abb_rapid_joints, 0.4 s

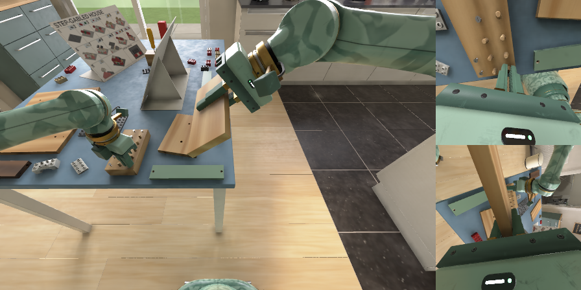R joints 117 36 -94 110 -73 50 53, 469 24 268, 0 77 -64, 1 64 77, 15. L joints 90 59 -87 111 113 -103 63, 477 283 53, 0 0 -100, -37 -93 0, 6. Torso joints 233. Base. Head 0 50. Camera 190 0 482, 64 0 -77, 0 -100 0
T_ROB_R: MoveAbsJ [116.5,36.4,-93.6,110.2,-72.5,50.5,52.6], vmax, fine, tool0;
T_ROB_R: g_MoveTo 14.6;
T_ROB_L: MoveAbsJ [89.5,58.9,-86.5,111.3,113.2,-102.9,62.8], vmax, fine, tool0;
T_ROB_L: g_MoveTo 6.1;
Set_torso [232.9];
Set_base [0.0,0.0,0.0];
Set_head [-0.1,50.1];

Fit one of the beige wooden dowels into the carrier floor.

T_ROB_R: g_MoveTo 0.0;
T_ROB_L: MoveAbsJ [90.2,59.1,-86.5,111.7,114.0,-103.5,63.2], vmax, fine, tool0;
T_ROB_L: g_MoveTo 0.1;
